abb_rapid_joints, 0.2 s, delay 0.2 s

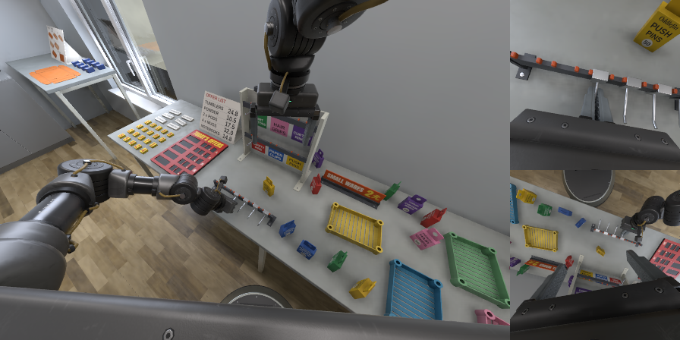R joints 151 -3 -135 104 -29 49 -161, 456 -36 433, 0 0 -100, 0 100 0, 110. L joints 66 35 -106 108 -28 -45 -75, 515 128 24, 49 -30 -82, -52 -85 0, 4. Torso joints 780. Base. Camera 128 5 693, 65 4 -76, 6 -100 0
T_ROB_R: MoveAbsJ [150.6,-2.9,-134.9,103.9,-28.8,48.9,-160.5], vmax, fine, tool0;
T_ROB_R: g_MoveTo 110.0;
T_ROB_L: MoveAbsJ [65.7,34.8,-105.9,108.2,-27.9,-45.0,-74.9], vmax, fine, tool0;
T_ROB_L: g_MoveTo 3.7;
Set_torso [780.1];
Set_base [0.0,0.0,0.0];

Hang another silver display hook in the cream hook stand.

T_ROB_L: MoveAbsJ [70.5,35.2,-103.4,113.2,-38.0,-45.1,-65.8], vmax, fine, tool0;
T_ROB_L: g_MoveTo 0.0;
Set_base [-0.1,0.0,0.0];
